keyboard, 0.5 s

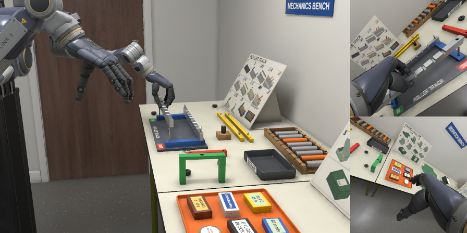R -168 203 881, 0 100 0, 99 0 -12, 96, tips 15 -12 123, 21 106 124, 4 106 125, -13 107 122, -28 104 102. L -53 388 1519, 1 100 0, -100 1 -3, 9, tips 15 -34 124, 21 -59 126, 5 -58 125, -13 -55 122, -27 -54 109. Base. Camera 511, 0 28 96, 100 2 0

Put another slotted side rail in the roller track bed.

L> d1 f7 w1 k1 e2 l1 x9
